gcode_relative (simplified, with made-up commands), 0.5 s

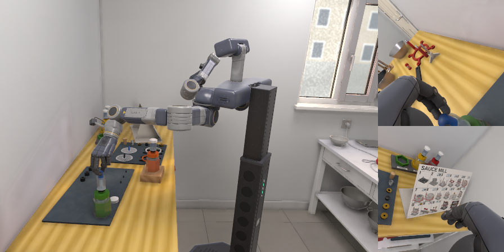R 416 -264 402, 0 0 -100, 100 0 0, 96, tips 15 -12 123, 21 106 124, 4 106 125, -13 107 122, -28 104 102. L 320 627 205, 0 1 -100, 25 -97 -1, 13, tips 15 -33 124, 24 -61 125, 6 -62 125, -10 -43 56, -22 -41 51. Base. Camera -497 1353 739, 48 -83 -30, -85 -52 6

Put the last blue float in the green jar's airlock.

T2 G91 G1 X-0.1 Y-0.1 Z-7.1 A0.0 B0.0 C0.0 S0.4
T2 M100 (thumb) -0.4 2.5 1.7
T2 M100 (middle) 0.0 -1.8 0.8
